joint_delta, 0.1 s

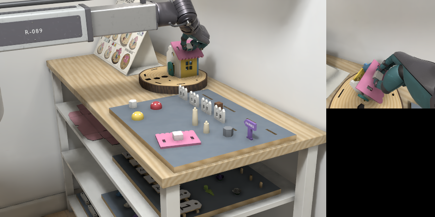R joints 6 91 177 43 -60 -5, 805 75 144, -4 64 -77, 100 3 -3, 19, tips 16 30 122, 24 64 123, 7 64 123, -8 29 64, -17 31 57. Torso joints 583. Base. Camera 16 -1266 505, 42 83 -36, 89 -46 -3

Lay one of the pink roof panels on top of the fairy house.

R498498496502512499485t502520493i498490497m499489496r500500499l500500501 B500500500
